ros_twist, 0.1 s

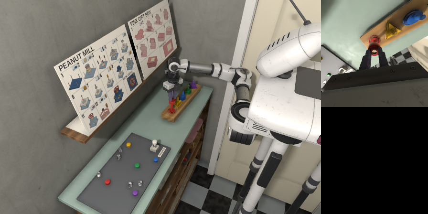R 665 -231 146, 0 0 -100, -41 -91 0, 21. Base. Camera 233 817 1015, 34 -69 -64, -90 -44 1

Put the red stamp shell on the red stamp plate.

twist: {linear: {x: 0.000, y: -0.002, z: -0.021}, angular: {x: 0.00, y: 0.00, z: 0.00}}
gripper: {position: 0.000}
cmd_vel: {linear: {x: 0.000, y: 0.000}, angular: {z: 0.00}}
